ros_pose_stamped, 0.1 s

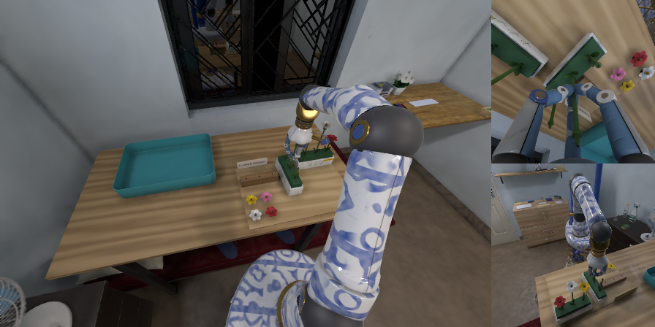R 567 10 162, -3 3 -100, -54 84 5, 1, tips 0 -8 146, 8 5 147, -7 4 147. Base. Camera 18 158 717, 66 6 -75, 9 -100 0
pose: {position: {x: 0.5674, y: 0.0102, z: 0.1619}, orientation: {x: 0.281, y: -0.959, z: -0.021, w: 0.012}}
gripper: {position: 0.0008}
thumb: {thumb_x: 0.0000, thumb_y: -0.0078, thumb_z: 0.1461}
index: {index_x: 0.0079, index_y: 0.0045, index_z: 0.1470}
middle: {middle_x: -0.0074, middle_y: 0.0038, middle_z: 0.1471}
base: {forward: 0.0000, left: 0.0000, turn_left: 0.000}

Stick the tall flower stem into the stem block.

pose: {position: {x: 0.5674, y: 0.0102, z: 0.1599}, orientation: {x: 0.281, y: -0.959, z: -0.018, w: 0.013}}
gripper: {position: 0.0005}
index: {index_x: 0.0069, index_y: 0.0040, index_z: 0.1465}
middle: {middle_x: -0.0059, middle_y: 0.0033, middle_z: 0.1461}
base: {forward: 0.0000, left: 0.0001, turn_left: 0.000}
